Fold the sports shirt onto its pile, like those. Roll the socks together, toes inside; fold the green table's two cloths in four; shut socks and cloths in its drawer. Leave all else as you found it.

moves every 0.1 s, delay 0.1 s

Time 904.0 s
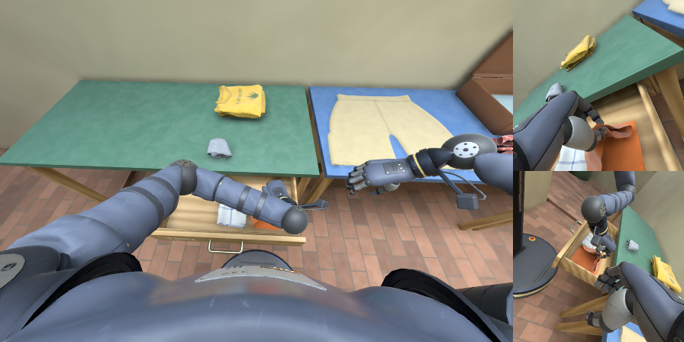C558 R581616304501600500401501514044t514518624i521576625m504576625r487577622l472579609e640549237 L519651318494598520526521406000t516460623i517444624m507455563r490457556l478458551e452597306 E503558

L503503505
L502504503
L501505501
L501506500
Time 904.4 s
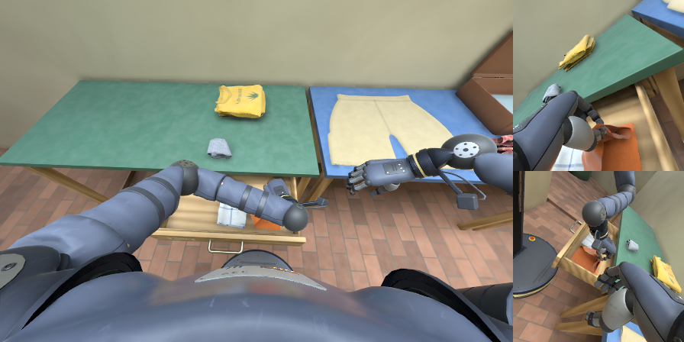C558 R581616304501600500401501514044t514518624i521576625m504576625r487577622l472579609e640549237 L520652319494598520526521406000t516460623i517444624m507455563r490457556l478458551e452598306 E503558

L502506499
L502505497499501500500
L501505495499503500500
L500505494499504500500
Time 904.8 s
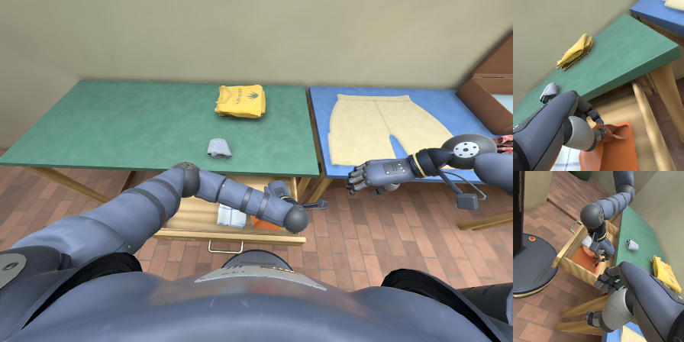C558 R581616304501600500401501514044t514518624i521576625m504576625r487577622l472579609e640549237 L521655319495598520525520405000t516460623i517444624m507455563r490457556l478458551e453599305 E503558

L500505494499503499500
L501505494499503499500
L502505494499504500500
L502504494499504500500e500498502
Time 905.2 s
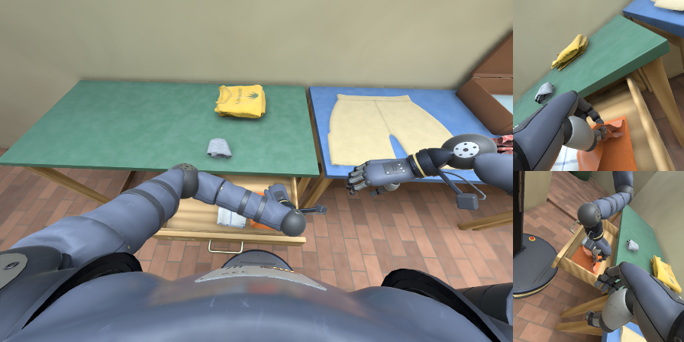C558 R581616304501600500401501514044t514518624i521576625m504576625r487577622l472579609e640549237 L522657316496598519520519404000t516460623i517444624m507455563r490457556l478458551e452599305 E503558

L501504495498503500500
L500503497499502500500
hold
L500500499
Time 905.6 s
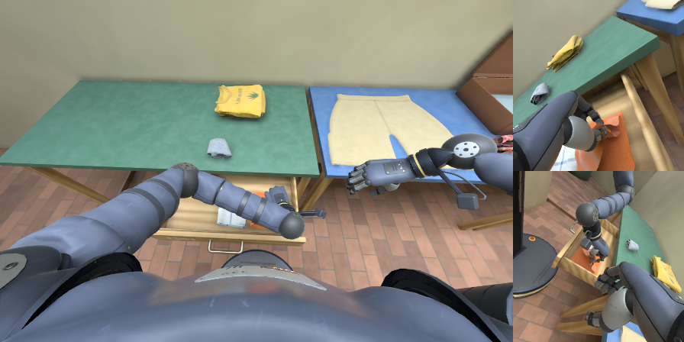C558 R581616304501600500401501514044t514518624i521576625m504576625r487577622l472579609e640549237 L522658314497598517516518403000t516460623i517444624m507455563r490457556l478458551e452599305 E503558

hold
hold
L500502498499501500500
L501505495498503500500
L501506493497504499500
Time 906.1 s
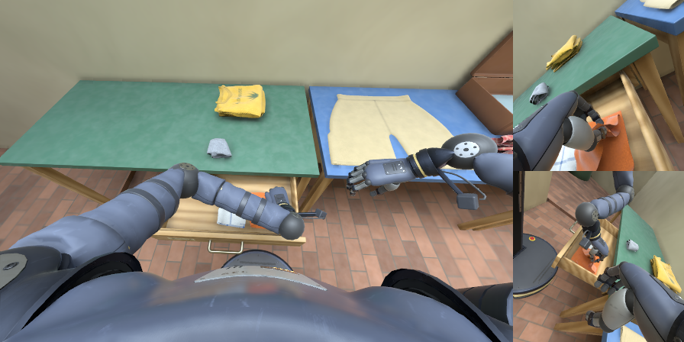C558 R581616304501600500401501514044t514518624i521576625m504576625r487577622l472579609e640549237 L522659314497599517515517403000t516460623i517444624m507455563r490457556l478458551e452599305 E503558

L501506493497504499500
L501505494498503500500
L502505494498503500500
L502506494498503500500
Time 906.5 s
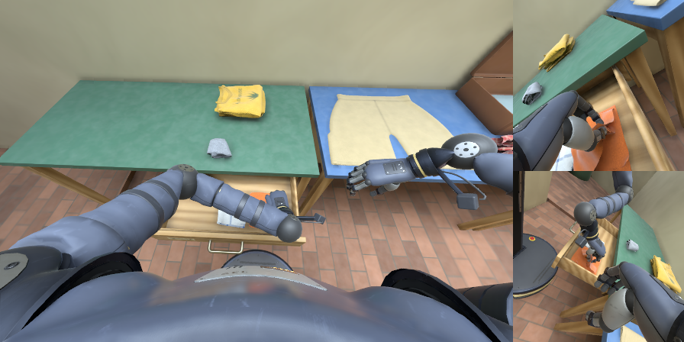C558 R581616304501600500401501514044t514518624i521576625m504576625r487577622l472579609e640549237 L523661311498599513510513401000t516460623i517444624m507455563r490457556l478458551e451600304 E503558

L501506494498504500500
L501506494498504499500
L502506495498503499500
L502506496498503500500
